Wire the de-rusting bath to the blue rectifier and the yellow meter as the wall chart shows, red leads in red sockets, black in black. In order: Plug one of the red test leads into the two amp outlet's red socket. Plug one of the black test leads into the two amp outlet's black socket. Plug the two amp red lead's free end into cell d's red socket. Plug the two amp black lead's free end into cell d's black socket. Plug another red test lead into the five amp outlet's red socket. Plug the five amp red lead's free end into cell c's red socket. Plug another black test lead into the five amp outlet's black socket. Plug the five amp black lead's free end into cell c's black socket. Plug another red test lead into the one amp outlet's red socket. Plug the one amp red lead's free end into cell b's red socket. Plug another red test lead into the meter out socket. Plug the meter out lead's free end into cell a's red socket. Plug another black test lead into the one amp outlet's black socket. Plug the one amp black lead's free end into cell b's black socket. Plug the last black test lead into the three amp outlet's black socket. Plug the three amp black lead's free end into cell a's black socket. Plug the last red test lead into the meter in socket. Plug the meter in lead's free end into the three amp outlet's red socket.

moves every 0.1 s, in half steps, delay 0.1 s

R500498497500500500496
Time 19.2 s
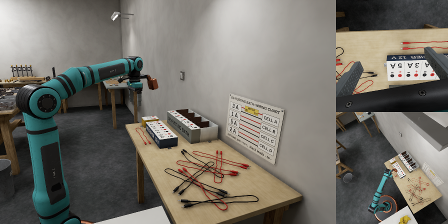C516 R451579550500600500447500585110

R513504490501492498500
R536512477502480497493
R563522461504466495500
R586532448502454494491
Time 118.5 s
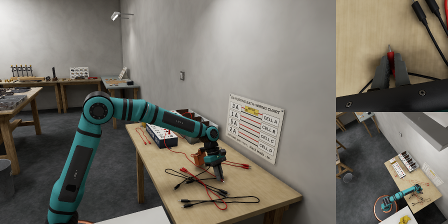C516 R568656471526590465420500441010

R495444514501504496500
R490412535504512488500
R486400560506520479500
R481396589510528470500
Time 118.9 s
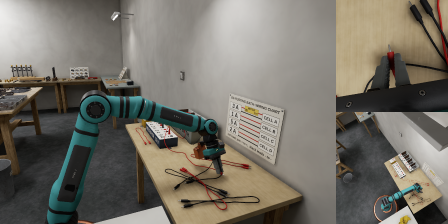C516 R567643477529589465416507446010

R475400610515534461500
R473408623520538458500
R473412626524538456500
R472414628529536456500
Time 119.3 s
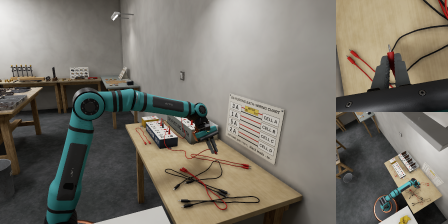C516 R563628496542584466411530466010

R472416628532536456500
R472414628536536457500
R472414628537536458500
R472416628542534459500
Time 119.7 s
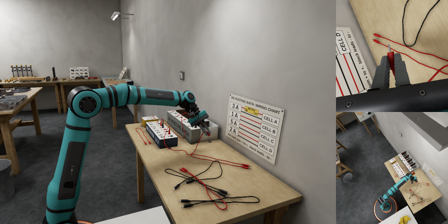C516 R557610523558576471421561501010

R471420629545532459500
R468426632548532461500
R466434638551532464500
R464448641553530468500
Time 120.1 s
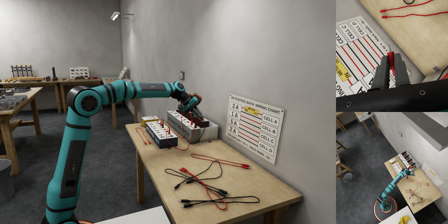C516 R552596548571567479442573537010

R461458645555530469500
R458470645555528472500
R456482645556526473500
R454494644555526475500
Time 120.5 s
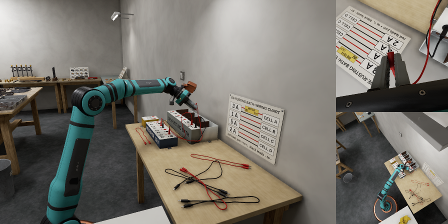C516 R545591572579560486463564567010

R454502644556524477500
R454510644556522480500
R454514644556520483500
R455518640558520484500
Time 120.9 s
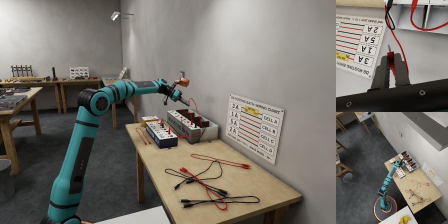C516 R537592600585552493483540590010

R460528633557518486500
R475550610548516487500
R491574584537512491500
R506590548522506494500
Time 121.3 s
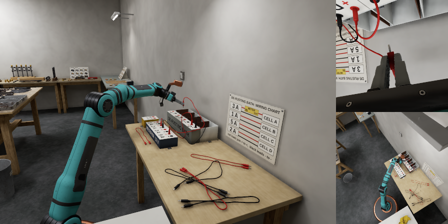C516 R530599624589545499497508600010

R514590524512502497500
R516574505
R513554500
R507530498
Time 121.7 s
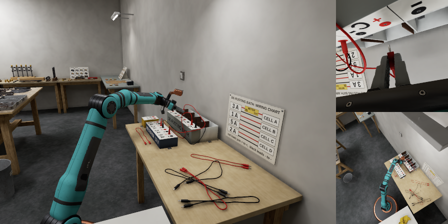C516 R533616629590544501498500600010

R502512497
hold
hold
hold
hold
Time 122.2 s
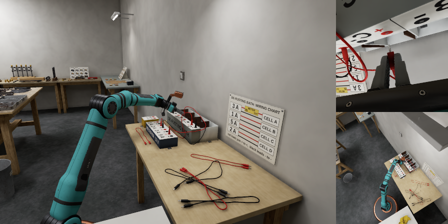C516 R533618629590544501498500600010

hold
R501496496
R502496494
hold
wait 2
